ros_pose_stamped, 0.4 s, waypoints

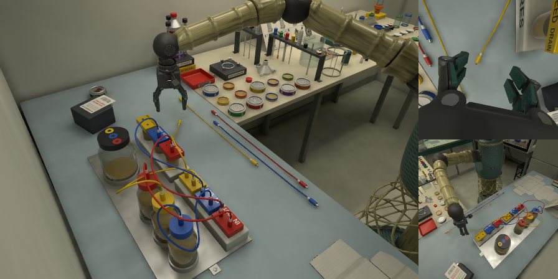R 946 -391 96, 0 -1 -100, 100 2 0, 84. Camera 929 621 737, -10 -77 -63, -99 12 1
pose: {position: {x: 0.9460, y: -0.3910, z: 0.0963}, orientation: {x: 0.700, y: 0.715, z: -0.003, w: 0.001}}
gripper: {position: 0.0841}

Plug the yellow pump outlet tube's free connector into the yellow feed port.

pose: {position: {x: 0.9305, y: -0.3825, z: 0.0688}, orientation: {x: 0.739, y: 0.673, z: -0.007, w: -0.002}}
gripper: {position: 0.0450}
